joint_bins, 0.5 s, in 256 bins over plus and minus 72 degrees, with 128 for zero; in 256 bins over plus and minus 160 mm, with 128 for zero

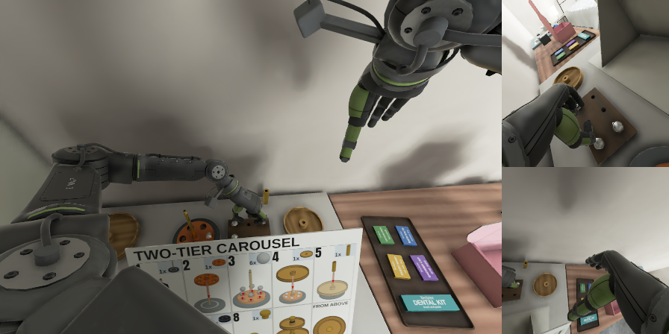R joints 115 14 -76 102 -99 103 -95, 427 22 443, 0 0 -100, 100 0 0, 96, tips 15 -12 123, 21 106 124, 4 106 125, -13 107 122, -28 104 102. L joints 60 63 -87 103 105 -44 -44, 388 209 47, -15 -6 -99, -34 94 0, 19, tips 16 -24 107, 17 -71 107, 6 -44 74, -10 -41 65, -22 -39 59. Torso joints 466. Base. Camera 96 41 642, 63 34 -70, 48 -88 0

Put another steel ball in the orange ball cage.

128 128 128 128 128 128 128 255 128 128 128 128 128 128 128 128 128 128 128 128 128 128 128 130 116 127 119 120 132 147 51 128 128 128 128 128 128 128 128 128 128 128 130 128 128 128 128 128 128 128
